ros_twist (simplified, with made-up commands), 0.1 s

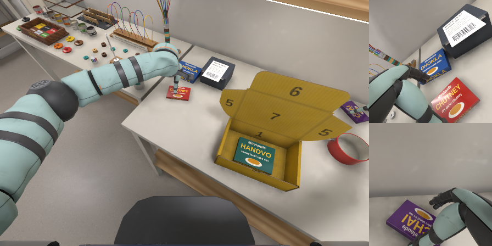R 506 -708 32, 36 9 -93, 24 -97 0, 76, tips 13 -5 105, 17 84 105, 4 84 106. L 611 26 79, 0 0 -100, -99 16 0, 81, tips 12 13 102, 18 -91 103, 4 -92 104. Base. Head 0 52. Camera 124 -2 551, 53 0 -85, 0 -100 0

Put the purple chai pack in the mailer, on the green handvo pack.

right_twist: {linear: {x: 0.001, y: 0.000, z: -0.054}, angular: {x: 0.00, y: 0.00, z: 0.00}}
right_gripper: {position: 0.076}
right_thumb: {thumb_x: 0.000, thumb_y: 0.000, thumb_z: 0.000}
right_index: {index_x: 0.000, index_y: 0.000, index_z: 0.000}
right_middle: {middle_x: 0.000, middle_y: 0.000, middle_z: 0.000}
left_twist: {linear: {x: 0.000, y: 0.000, z: 0.000}, angular: {x: 0.00, y: 0.00, z: 0.00}}
left_gripper: {position: 0.081}
left_thumb: {thumb_x: 0.000, thumb_y: 0.000, thumb_z: 0.000}
left_index: {index_x: 0.000, index_y: 0.000, index_z: 0.000}
left_middle: {middle_x: 0.000, middle_y: 0.000, middle_z: 0.000}
cmd_vel: {linear: {x: 0.000, y: 0.000}, angular: {z: 0.00}}
head: {pan: 0.00, tilt: 0.00}
